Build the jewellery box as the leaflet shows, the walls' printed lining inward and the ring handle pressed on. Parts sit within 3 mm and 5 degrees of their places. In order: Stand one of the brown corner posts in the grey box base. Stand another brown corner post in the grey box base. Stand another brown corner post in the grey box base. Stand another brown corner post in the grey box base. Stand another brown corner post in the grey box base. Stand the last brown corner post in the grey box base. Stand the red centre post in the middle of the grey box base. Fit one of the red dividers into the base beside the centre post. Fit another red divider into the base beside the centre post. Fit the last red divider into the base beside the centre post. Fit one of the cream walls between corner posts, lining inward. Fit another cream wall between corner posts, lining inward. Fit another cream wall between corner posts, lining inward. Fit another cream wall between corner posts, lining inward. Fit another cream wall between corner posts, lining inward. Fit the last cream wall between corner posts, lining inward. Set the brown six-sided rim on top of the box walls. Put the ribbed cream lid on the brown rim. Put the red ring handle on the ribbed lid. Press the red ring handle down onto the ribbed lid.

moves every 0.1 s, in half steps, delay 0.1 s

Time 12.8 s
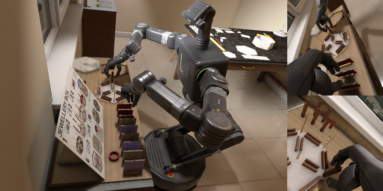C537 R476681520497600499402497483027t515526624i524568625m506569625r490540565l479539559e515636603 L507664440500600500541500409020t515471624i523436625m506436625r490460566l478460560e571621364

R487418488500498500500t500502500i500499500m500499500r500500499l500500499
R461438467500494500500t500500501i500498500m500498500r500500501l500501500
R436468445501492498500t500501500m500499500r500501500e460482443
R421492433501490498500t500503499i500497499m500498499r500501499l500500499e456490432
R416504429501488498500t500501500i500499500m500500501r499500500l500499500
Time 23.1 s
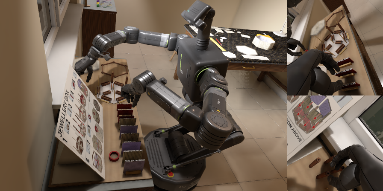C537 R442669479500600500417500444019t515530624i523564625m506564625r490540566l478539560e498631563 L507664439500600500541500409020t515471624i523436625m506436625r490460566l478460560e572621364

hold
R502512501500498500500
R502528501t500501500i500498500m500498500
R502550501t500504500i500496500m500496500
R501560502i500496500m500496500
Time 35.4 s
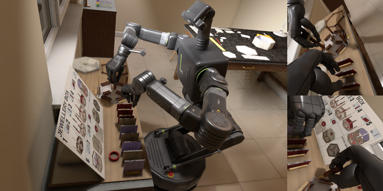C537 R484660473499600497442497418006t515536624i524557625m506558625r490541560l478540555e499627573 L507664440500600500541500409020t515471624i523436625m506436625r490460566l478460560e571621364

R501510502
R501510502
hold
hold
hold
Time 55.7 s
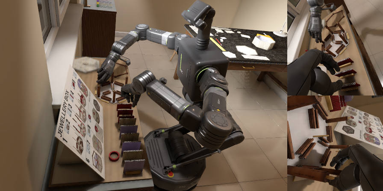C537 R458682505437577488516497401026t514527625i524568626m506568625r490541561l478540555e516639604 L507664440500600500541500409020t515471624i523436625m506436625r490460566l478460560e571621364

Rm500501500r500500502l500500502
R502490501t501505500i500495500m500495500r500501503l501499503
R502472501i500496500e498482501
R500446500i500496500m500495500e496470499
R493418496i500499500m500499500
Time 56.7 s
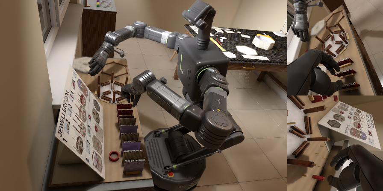C537 R445667499435575488516498401019t515531624i524565625m506563625r490540565l479539559e510632597 L507664440500600500541500409020t515471624i523436625m506436625r490460566l478460560e571621364

R444564485502500509500t500499500m500501500l500500501
R466546495500500506500
R488526499i500499500
hold
R502500501499500502500
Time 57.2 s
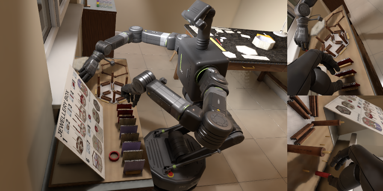C537 R434679495432572489516500401019t515530624i524564625m506564625r490540566l479539560e506638588 L507664440500600500541500409020t515471624i523436625m506436625r490460566l478460560e572621364

hold
hold
R494504500
R486512498
R474522495
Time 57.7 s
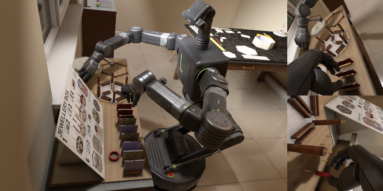C537 R433680495431572489516500401019t515530624i524564625m506564625r490540566l479539560e506638587 L507664440500600500541500409020t515471624i523436625m506436625r490460566l478460560e572621364

R468528495i500499500
R466528495t500501500m500499500
R472524496t500499500m500500501
R482514497t500501500m500499500
Rt500504499i500498499m500498499r500500498l500500498
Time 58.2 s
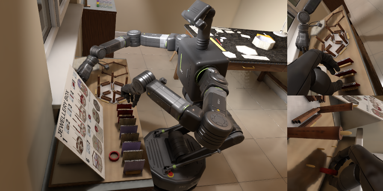C537 R425687494432572488516500401019t515530624i524563625m506564626r490540566l479539560e503643581 L507664440500600500541500409020t515471624i523436625m506436625r490460566l478460560e572621364

Rt500501500i500499500m500499499r499500500l501500500
Rt500502500i500499500m500498500r500500499l500500499
Rt500497501i500502501m500501501r500500501l500500501
Rt500503501i500496501m500496501
Ri500496500m500495500
Rt500505500i500494500
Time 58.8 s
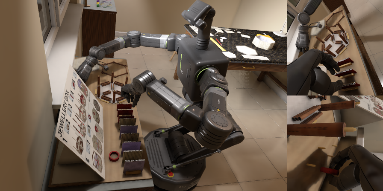C537 R425687494431572488516500401014t515532625i524561626m506561626r490540566l479539560e503644580 L507664440500600500541500409020t515471624i523436625m506436625r490460566l478460560e572621364

Rt500506500i500493500m500494500
Rt500501500i500499500m500495500
Rt500504498i499497498m500499499
Rt501507497i499497498m500499498r500500497l500500498
Rm500500499
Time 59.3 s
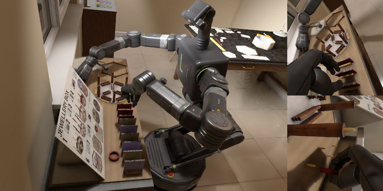C537 R425687494431572488516500401009t515534625i524558626m506556626r490540566l479539560e503643580 L507664440500600500541500409020t515471624i523436625m506436625r490460566l478460560e572621364

Rt500505499m500499499r500500497l501500497
Rr500500497
Rr500501498l501501498
hold
R501494502501500504500
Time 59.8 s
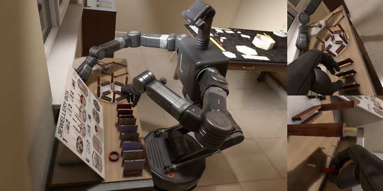C537 R425687494431572488516500401008t515535624i524558626m506557625r490541561l479540556e503643580 L507664440500600500541500409020t515471624i523436625m506436625r490460566l478460560e572621364

R506482502499500510500
R510470503498500516500
R512462503496500522500
R515462504496500522500
R525464507e509486527
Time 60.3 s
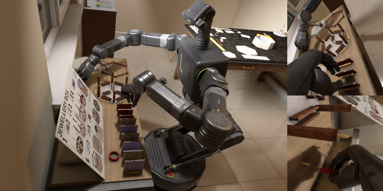C537 R426681494424563488516500401008t515535624i524558626m506557625r490541561l479540556e504642584 L507664440500600500541500409020t515471624i523436625m506436625r490460566l478460560e572621364

R542462505e510482530
R567458504501500498500
R593458503500500492500
R610460501501500488500
R616468499502500486500
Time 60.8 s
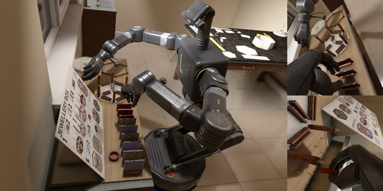C537 R441672495423563487516500401008t515535624i524558626m506557625r490541561l479540556e508639592 L507664440500600500541500409020t515471624i523436625m506436625r490460566l478460560e572621364

R620476500502500484500t501505499r499500499l500500499
R620490502502500484500
R618504510502498484500e518496526
R610516514502498486500r500501499e520500526
R585518515501500488500
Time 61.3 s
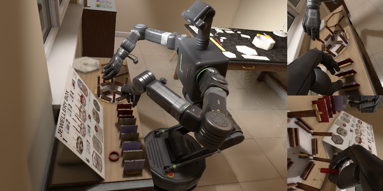C537 R470669495431572488517499401008t515535625i524558626m506557625r490541561l479540555e513637600 L507665440500600500541500409020t515471624i523436625m506436625r490460566l478460560e571621364

R558514510
R528508504502500494500
hold
hold
hold
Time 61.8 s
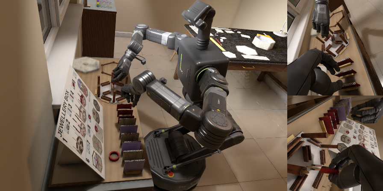C537 R480672497435575489516499401008t515535625i524558626m506557625r490542560l479540555e515638603 L507664440500600500541500409020t515471624i523436625m506436625r490460566l478460560e571621364

hold
R501500502496500501500
R501504502490500499500
R503508505490500499500
R501508502494500500500
R502510501
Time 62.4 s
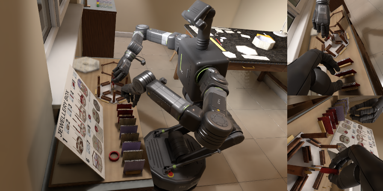C537 R480673497435575485516495401008t515535625i524558626m506557625r490542560l479540555e517640604 L507664440500600500541500409020t515471624i523436625m506436625r490460566l478460560e571621364

R500510500
R502512501
R502508501
hold
hold
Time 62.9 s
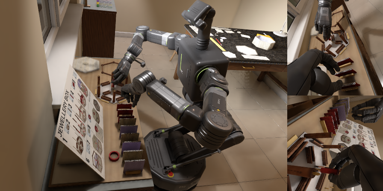C537 R480676497435575485516494402008t515535625i524558626m506557625r490542560l479540555e517642605 L507664440500600500541500409020t515471624i523436625m506436625r490460566l478460560e571621364

R502514501
R502532501t502505499
R502542501
R502540501t501503499i499497499m500499500
R502528501t500501500i500499500
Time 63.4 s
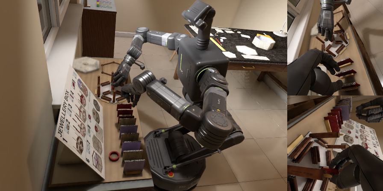C537 R480681497435575485516494402008t515535625i524558626m506557625r490542560l479540555e518645605 L507664440500600500541500409020t515471624i523436625m506436625r490460566l478460560e571621364

R501514502t499499500i500501500m500501500
R501504502t500499500i500501500
Rt500498500i500502500m500502500
Rt500497500i500503500m500503500
Rt500495500i500506500m500506500r500500501l500500501
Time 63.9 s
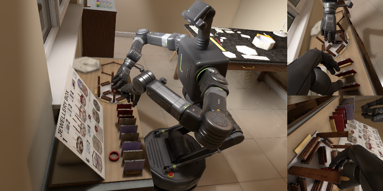C537 R480686497435575485516494402011t515533625i524560626m506559625r490542560l479540555e519647605 L507664440500600500541500409020t515471624i523436625m506436625r490460566l478460560e571621364

Rt500491500i500510500m500510500r500500502l500500502
Rr500500503l500500503
Rl500500502
Ri499501499m500502500r500500502l500500502
Rr500500502
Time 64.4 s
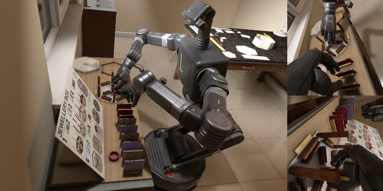C537 R480686497435575485516494402031t515523625i524570625m506569625r490541563l478540558e519647605 L507664440500600500541500409020t515471624i523436625m506436625r490460566l478460560e571621364

R502496501t500505500i500496500m500498500r500499503l501499502 L501498502t500499500m500501500
R502482501t500506500i500496500m500495500 L496498514500504500500t500496500i500501500
R502460501i500495500 L490498528500508500500t500500501i500499500
R499430502t500504499i500498500m500498500 L479500554500514500500t500495499i500502500m500502499
R501406504t500500499i500499500m500499500 L471506575499520502500t500501500i501500500m501500500
R502408532500504492500e508438523 L467526582499526502500
